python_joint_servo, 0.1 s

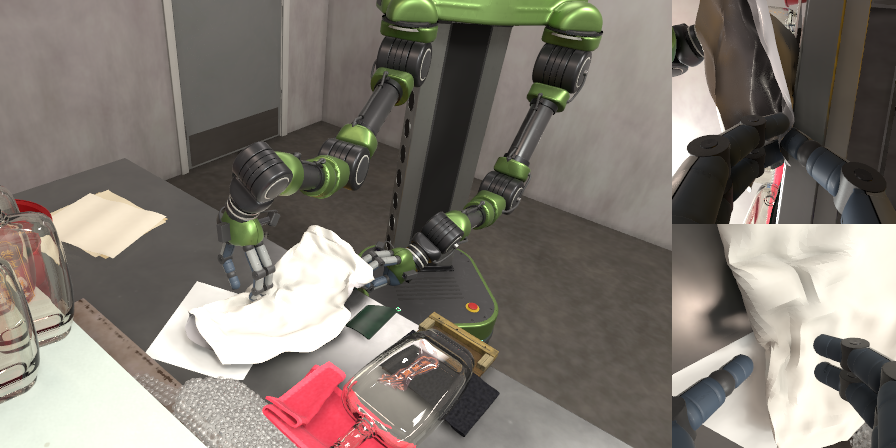R joints 33 59 58 -30 -113 -87, 651 -614 803, 26 7 -96, 69 69 24, 45, tips 0 -32 145, 12 30 146, -12 30 147. L joints -46 29 73 21 -45 -24, 574 -388 759, 45 -88 15, 7 -14 -99, 0, tips 0 6 147, 12 -5 148, -12 -4 148. Torso joints 335. Camera 1350 -570 1403, -83 13 -55, 11 99 7
right.servo_j([0.572, 1.033, 1.005, -0.517, -1.976, -1.519])
right.gripper.move(0.045)
right.move_thumb(0.000, -0.032, 0.145)
right.move_index(0.012, 0.030, 0.146)
right.move_middle(-0.012, 0.030, 0.147)
left.servo_j([-0.803, 0.503, 1.266, 0.360, -0.794, -0.416])
left.gripper.move(0.000)
left.move_thumb(0.000, 0.006, 0.147)
left.move_index(0.012, -0.005, 0.148)
left.move_middle(-0.012, -0.004, 0.148)
torso.move(0.335)

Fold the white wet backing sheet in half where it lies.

right.servo_j([0.500, 1.135, 0.803, -0.696, -1.963, -1.522])
right.gripper.move(0.044)
left.move_thumb(0.000, -0.010, 0.138)
left.move_index(0.012, 0.008, 0.141)
left.move_middle(-0.012, 0.009, 0.141)
